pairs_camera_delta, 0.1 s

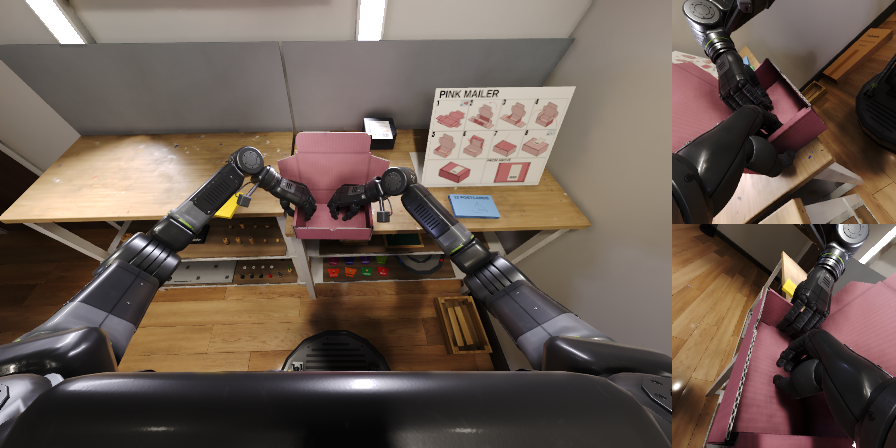R 15 -24 701, -19 51 84, -96 -29 -3, 12, tips 15 34 124, 21 60 125, 4 61 125, -13 61 122, -28 63 109. L -112 -25 700, 6 56 82, -99 -6 11, 17, tips 16 -34 123, 21 -66 125, 4 -65 124, -13 -63 120, -28 -65 109. Base. Head 0 54. Camera 586, 0 -56 -83

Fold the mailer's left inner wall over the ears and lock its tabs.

R: position x=+1 y=+8 z=+9 rotation rx=-0.3 ry=+0.1 rz=-0.2 grip=+10 thumb thumb_x=-3 thumb_y=-10 thumb_z=+2 index index_x=+0 index_y=+0 index_z=+0 middle middle_x=+0 middle_y=+0 middle_z=+0 ring ring_x=+0 ring_y=+0 ring_z=+0 little little_x=+0 little_y=+0 little_z=+0 | L: position x=-1 y=+4 z=+6 rotation rx=-0.1 ry=-0.2 rz=+0.1 grip=-16 thumb thumb_x=+2 thumb_y=-24 thumb_z=-10 index index_x=+0 index_y=+14 index_z=-4 middle middle_x=+0 middle_y=+7 middle_z=-2 ring ring_x=+0 ring_y=+2 ring_z=-1 little little_x=+0 little_y=+0 little_z=+0 | base forward=+0 left=+0 turn_left=+0.0
